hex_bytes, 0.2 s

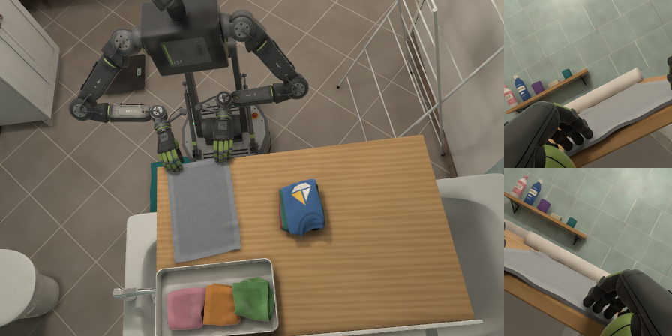R -443 1407 605, 31 71 -63, 10 -69 -72, 57, tips 15 11 124, 21 83 125, 4 84 125, -13 84 121, -28 85 109. L -290 1406 632, -14 71 -69, -11 68 72, 57, tips 15 -11 124, 21 -83 125, 4 -84 125, -13 -83 121, -28 -84 109. Base. Camera 2248, -10 92 38, 99 11 0

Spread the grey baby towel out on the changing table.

8107CC7CD7E57DF8436CB8008008008008008007F47F08028027F080F8008008008038137ED80882983C6D280080080080080080080080080080C803802800800800800800800
